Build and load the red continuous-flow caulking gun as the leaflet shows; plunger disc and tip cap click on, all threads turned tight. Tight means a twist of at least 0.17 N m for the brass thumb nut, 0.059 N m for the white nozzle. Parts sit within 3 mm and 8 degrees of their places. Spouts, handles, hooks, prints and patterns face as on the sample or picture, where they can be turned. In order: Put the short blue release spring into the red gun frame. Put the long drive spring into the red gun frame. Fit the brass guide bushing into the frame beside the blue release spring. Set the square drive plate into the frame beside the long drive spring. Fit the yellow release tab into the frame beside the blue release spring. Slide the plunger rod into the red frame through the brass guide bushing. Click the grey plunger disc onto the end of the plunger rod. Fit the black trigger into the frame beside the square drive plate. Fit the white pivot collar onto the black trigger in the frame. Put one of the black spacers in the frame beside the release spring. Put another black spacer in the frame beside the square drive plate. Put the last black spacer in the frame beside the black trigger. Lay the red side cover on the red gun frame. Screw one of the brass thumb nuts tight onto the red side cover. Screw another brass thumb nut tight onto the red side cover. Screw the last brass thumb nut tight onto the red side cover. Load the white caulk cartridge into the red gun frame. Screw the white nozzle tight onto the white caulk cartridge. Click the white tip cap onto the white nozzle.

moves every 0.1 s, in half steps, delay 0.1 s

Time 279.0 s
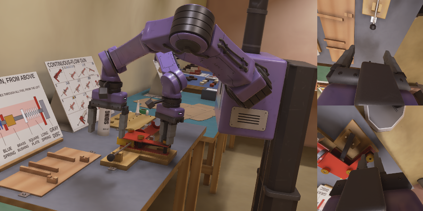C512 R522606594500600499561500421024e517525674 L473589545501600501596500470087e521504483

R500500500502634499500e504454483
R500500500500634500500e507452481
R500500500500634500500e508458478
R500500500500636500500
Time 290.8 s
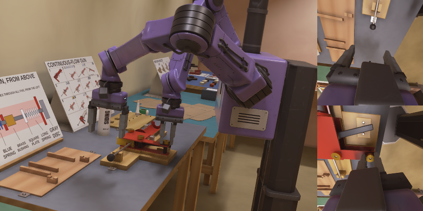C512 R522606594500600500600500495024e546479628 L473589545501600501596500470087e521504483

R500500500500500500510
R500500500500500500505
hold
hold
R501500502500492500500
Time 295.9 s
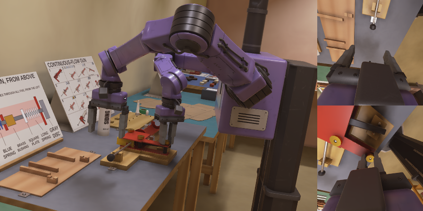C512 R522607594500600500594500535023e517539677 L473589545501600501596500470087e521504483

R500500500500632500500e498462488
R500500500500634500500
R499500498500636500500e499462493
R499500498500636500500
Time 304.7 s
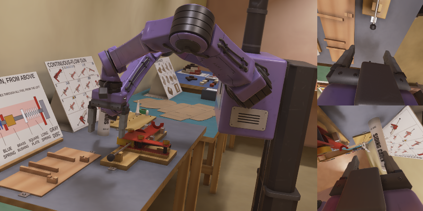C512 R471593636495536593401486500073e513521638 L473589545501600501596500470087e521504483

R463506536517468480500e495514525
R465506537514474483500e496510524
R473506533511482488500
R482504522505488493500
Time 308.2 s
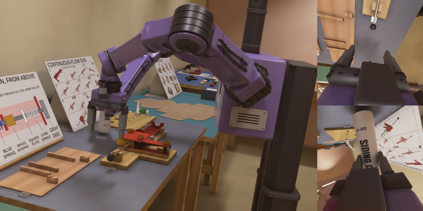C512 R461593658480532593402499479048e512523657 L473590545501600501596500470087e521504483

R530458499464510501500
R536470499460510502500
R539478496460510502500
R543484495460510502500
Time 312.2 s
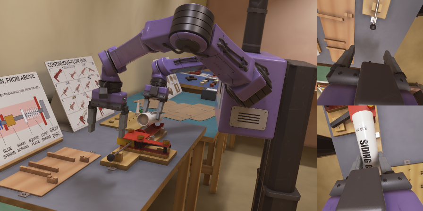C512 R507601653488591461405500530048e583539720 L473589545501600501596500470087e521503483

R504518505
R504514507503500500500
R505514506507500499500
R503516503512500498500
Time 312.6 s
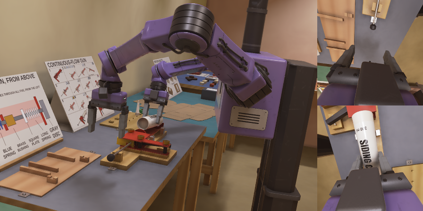C512 R507605654488592462405500530048e583539720 L473589545501600501596500470087e521503483

R501520502513500497500
R500522500515500496500
R500524500513500494500
R502522499512500495500
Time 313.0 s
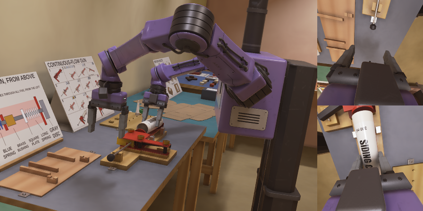C512 R507609654490595469405500530048e580539720 L473589545501600501596500470087e521503483

R502520499509500498500
R502512499
R500508500503500500500
hold
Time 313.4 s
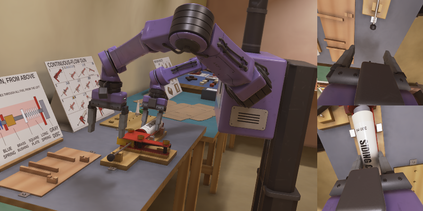C512 R508613654491596474405500530048e576538720 L473589545501600501596500470087e521503483

hold
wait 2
R502500499500498500510
R502500499500498500506
hold
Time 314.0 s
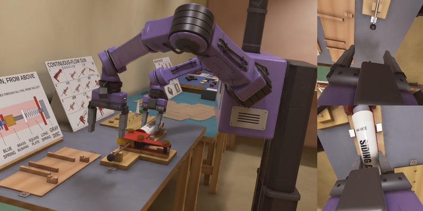C512 R507613654491596474405500530057e575538719 L473589545501600501596500470087e521503483

hold
L501500502
R500492500 L505496512
R500478500 L509492529502500499500
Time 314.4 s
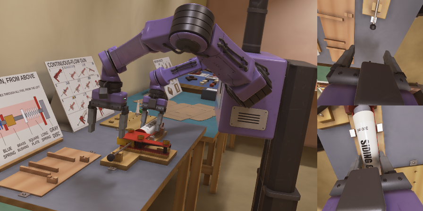C512 R508613654492596474404500529054e575538719 L473589545501600501596500470087e521503483

R500452503500502500500 L519488560504500499500
R500430503500504500500 L526488588509500498500
R498404507502508499500 L535490611510500497500e472488551
R499386511502512499500 L538492621515500496492
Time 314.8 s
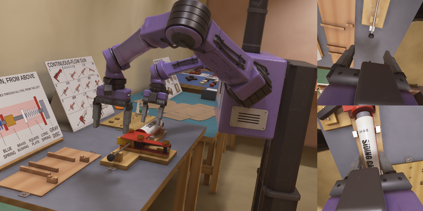C512 R508604654491596474405500531054e577538720 L476588555501600504595500470087e519501487

R497374521502516499500 L541496627515500496500
R495370528500520500500 L540498630517500496500
R492374540499524498500 L543502633516500494492e466500575
R491378552499526498500 L543502636517500496500e467506576
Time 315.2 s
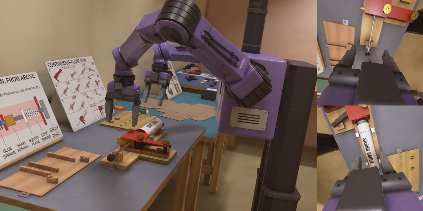C512 R507583658489596476408499540054e581536720 L483587577504599512595500470071e513499499

R488386564500526497500 L542504639517500496494
R486394574502526499492 L542506639517500496500
R485406588502526499500 L542508639517500496500
R482416598502528499500 L541510637517500496500e479522590
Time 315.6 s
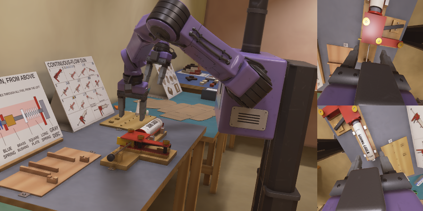C512 R505564669486596478416500553046e583535720 L491588600507598520595500470065e508500513

R481430609502528499492 L540514636517500496500
R478442614502526499500 L540516633517500496500
R477460620502526499500 L540522630517500496500
R477474623502526499500 L539526626517500496500
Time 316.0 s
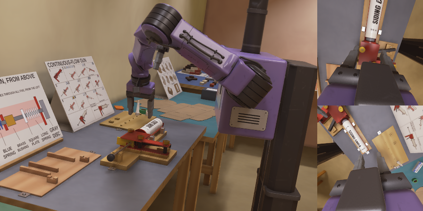C512 R502552687483597480425500566038e584534720 L498591623509595529595500470065e505504529

R478492624502526499500 L536536618516500494500
R478506624502526499500 L531544607515500496500e498552579
R478522624502526499497 L523544577e499548561
R477536620502526499500 L514538551
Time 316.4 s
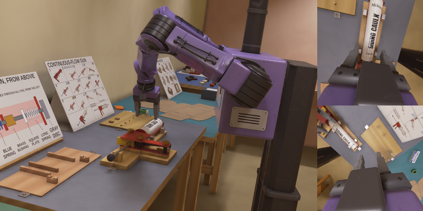C512 R498551708481597483436501577037e584534720 L504597643512592537595499470065e505511545

R479552616503526500500 L505522525
R481568609503526500500
R483582602503528500500
R484594594503528500500
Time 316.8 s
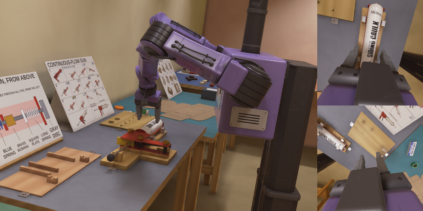C512 R495559728479597486448501585035e583535720 L505601648512592538595500470065e505515550

R485604582504528499500
R488614570504526499500
R490622557503526500500
R491628546503526500500
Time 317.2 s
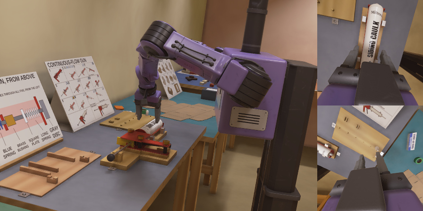C512 R492577741478597490462501593035e583536720 L505601648512592538595500470065e505515550

R495630535503524500500
R498626525503520500500
R500604516503514500500
R499576508
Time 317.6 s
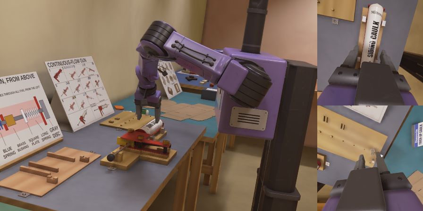C512 R492598747478597494475501597035e582538720 L505601648512592538595500470065e505515550

R500542503501504502500
R500520500500502500500
hold
hold
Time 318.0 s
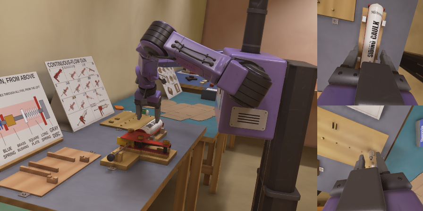C512 R491606748477597495478500598035e581538720 L505601648512592538595500470065e505515550

hold
R498508501 L500510500
R498522501 L500522500
R500542503 L502540499502500499500
R500556503 L500550500
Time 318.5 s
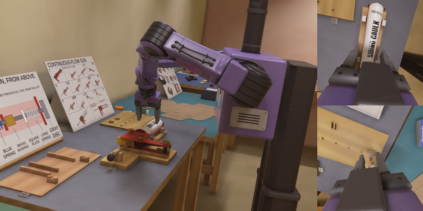C512 R491607748477597495478500598035e580538720 L505602648512592538595500470065e505516551

R498560501 L502550499
R500554500 L500542500
R500538500 L502528499
R502522499 L500518500501498502500
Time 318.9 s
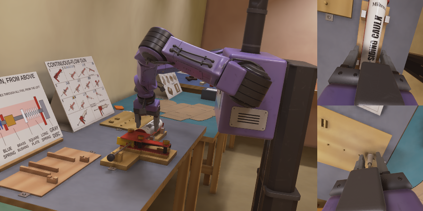C512 R491617749478597495478500598035e577538720 L505610648513591539595499470065e504520552

hold
hold
R500500500 L500500500500500500500
R500500500500502500482 L502500499500500500479
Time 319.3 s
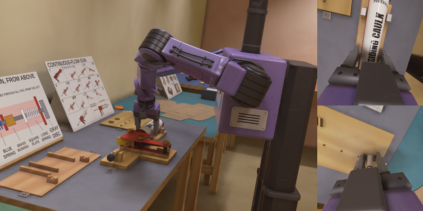C512 R491620748478597495478500598035e576539720 L505613648512591539596500471065e504521553

hold
hold
hold
hold
hold
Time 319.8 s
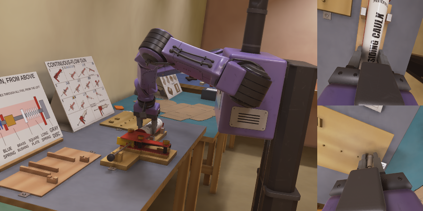C512 R491620749478597495479500598021e576539720 L505613648512591539596500471049e504521553

hold
R500492500500500500504
R500482497
R502466493497502500500
R507456486493504498500
R514454476485508494500
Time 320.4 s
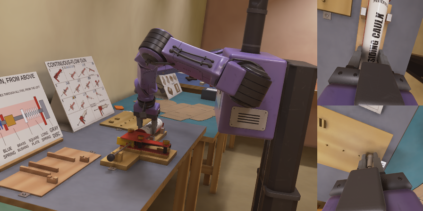C512 R491616748478597494479501598021e577538720 L505613648512591539596500471049e504521553

R519460466475514492500
R521470459468518490500
R523480455464522488500
R521486454463522487500
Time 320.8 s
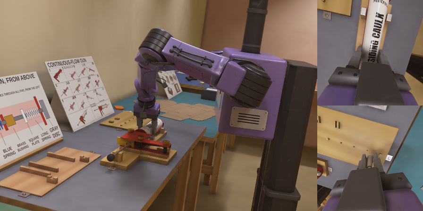C512 R494610742481597483488515598021e580538720 L505613648512591539596500471049e504521553

R523490452462524485500
R524492451462524485500
R524492451460524486500
R526494453461524488500
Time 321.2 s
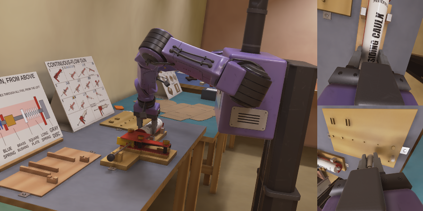C512 R498608735484593466502534594021e581539720 L505613648512591539596500471049e504521553

R526494453461522488500
R524496451461522488500
R523496452461522488500
R523498452463524487500
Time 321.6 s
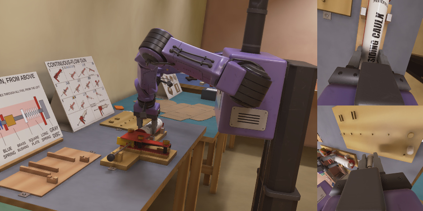C512 R502607726485583446519556580021e583540720 L505613648512591539596500471049e504521553

R524498454463522487500
R523498452463522487500
R523500452463522487500
R523500452463522487500
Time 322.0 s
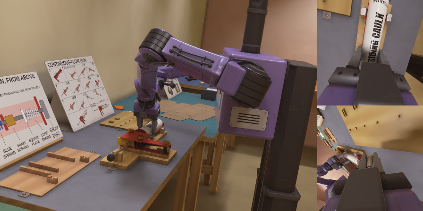C512 R506607718482570431534570563021e586541720 L505613648512591539596500471049e504521553

R523500452461524488500
R523500452461524488500
R523502452461524488500
R521502454464522488500
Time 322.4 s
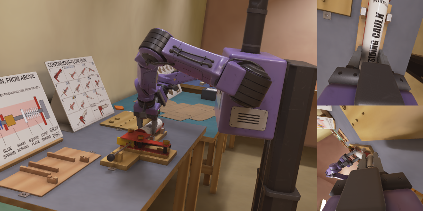C512 R510607711477557421545578543021e591543719 L505613648512591539596500471049e504521553

R521504454463522487500
R521506454464522488500
R521506454463524487500
R520508455464524488500
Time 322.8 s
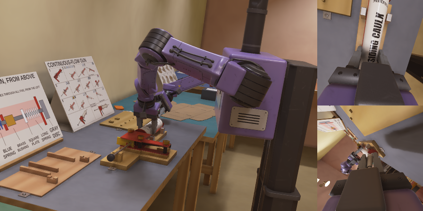C512 R514608702469539413557581516021e596545719 L505613648512591539596500471049e504521553

R517510455464522488500
R516514453465520490500
R514516454468518490500
R512516461476516494500
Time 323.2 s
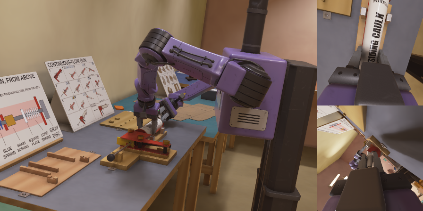C512 R516610694460522411563578491021e600546718 L505613648512591539596500471049e504521553

R508514472486510496500
R504510483
hold
R500502497499500498500
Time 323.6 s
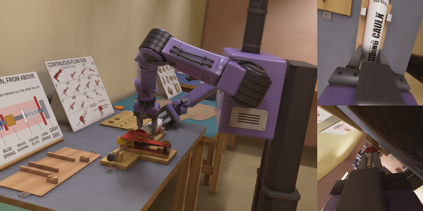C512 R518613690455516412564575481021e601547717 L505613648512591539596500471049e504521553

hold
hold
hold
R499500496500500500506
R498500491
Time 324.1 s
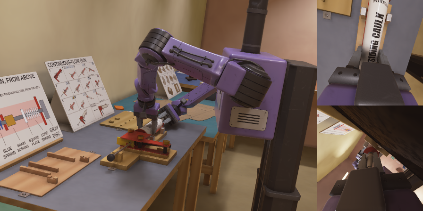C512 R518613690455516412564574480021e600547717 L505613648512591539596500471049e504521553

R497498487
R497498484501500502500
R497498484
R498500486
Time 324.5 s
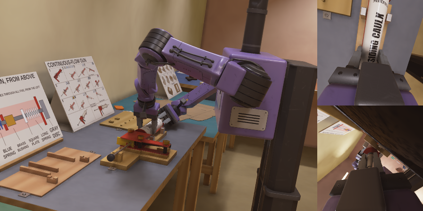C512 R517613688455516412564574481021e600547717 L505613648512591539596500471049e504521553

R497500487
R497500490
R498500491
R498500494
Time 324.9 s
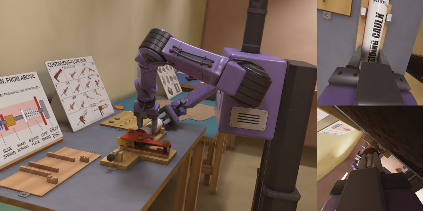C512 R517613686455516412564575481021e601547717 L505613648512591539596500471049e504521553

R499498496
R499498496
hold
L500498500
hold
R499498496498500494500
R500500497488500461500
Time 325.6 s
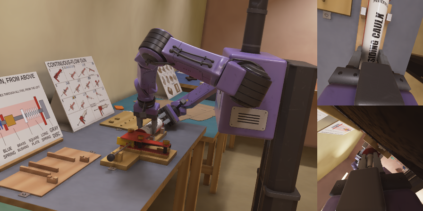C512 R516613685455516412564575481021e601547717 L505613647512591539596500471049e504521553

R502500496476500424500
R502500496467500395500
R502500496464500382500
R502498496463500380500
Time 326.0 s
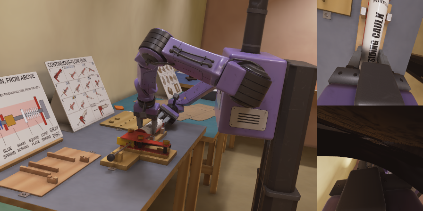C512 R517613685463522410588538473021e598545718 L505613647512591539596500471049e504521553

R502498496463500380500
R503498497463500380500
R502498496463500380500
R502496496463500380500
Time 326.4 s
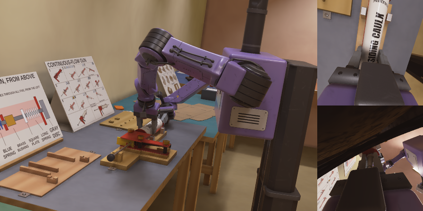C512 R517613685479522405590465472021e589543720 L505613648512591539596500471049e504521553

R502496496467500392510
R500498497488500461504
R499500498513500541500
R500502500532500604500
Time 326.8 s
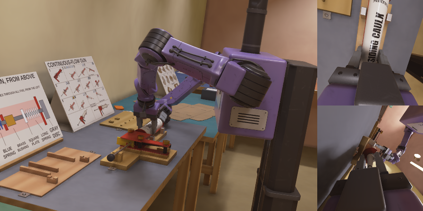C512 R517613684488515402563425481031e578543720 L505613648512591539596500471049e504521553

R500500503539500626500
R500500503540500630500
R497500503540500630500
R496500501540500630500e556504492
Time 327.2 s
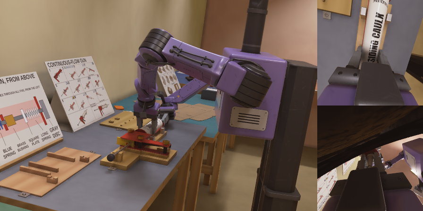C512 R517613685473523406595490471025e590544719 L505613648512591539596500471049e504521553

R497500503540500630500
R497498503542500632500
R498498501537500617492
R500498500515500550500
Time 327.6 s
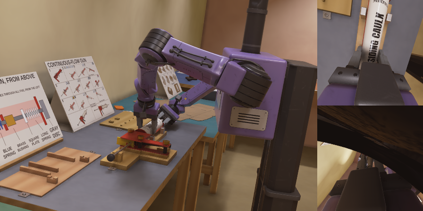C512 R516613685457518412573565478025e598545718 L505613648512591539596500471049e504521553

R502500499490500469500
R502500499472500406500
R502500496465500383500
R503500497463500377500
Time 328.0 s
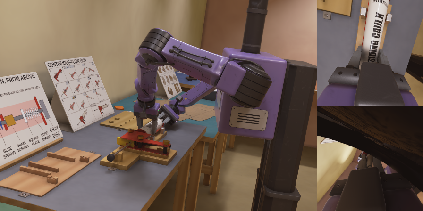C512 R517613685460520411582552475021e599545718 L505613648512591539596500471049e504521553

R505500496462500379500
R503500497462500379500
R503498497462500379500
R503498497464500379500
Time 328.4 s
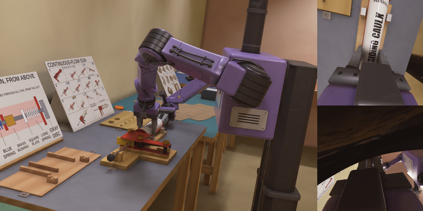C512 R517613685476522406594479471021e591543719 L505613648512591539596500471049e504521553

R503498497467500385500
R500498497476500418500
R500498497487500456500
hold
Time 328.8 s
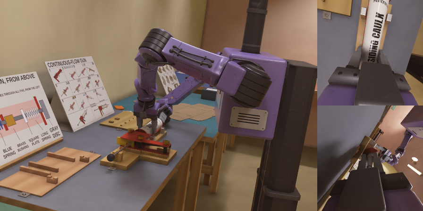C512 R518613685488515402564426481021e579544720 L505613648512591539596500471049e504521553

hold
hold
R499500498513500541510
R499500498525500580504
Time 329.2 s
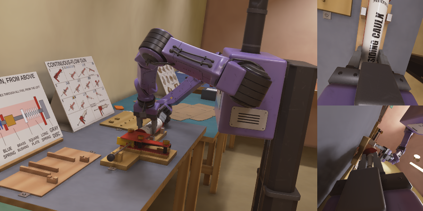C512 R518613685488515402562424481026e578544720 L505613648512591539596500471049e504521553

R498502501534500612500
R498500501537500620500
R498500501538500621500
R497500500538500621500
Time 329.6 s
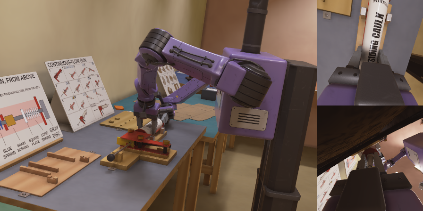C512 R517613685476523406593479471025e588543720 L505613648512591539596500471049e504521553

R497500500538500621500
R497498500537500623500
R498496501537500623500
R498498501533500608492
